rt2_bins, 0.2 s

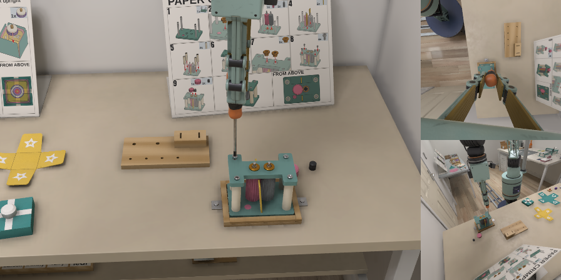R 550 -599 284, 0 0 -100, 98 -21 0, 31. Base. Camera -322 -510 869, 77 -3 -63, -5 -100 0

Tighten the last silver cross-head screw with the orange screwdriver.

0 129 129 128 128 128 66 228 128 128 128
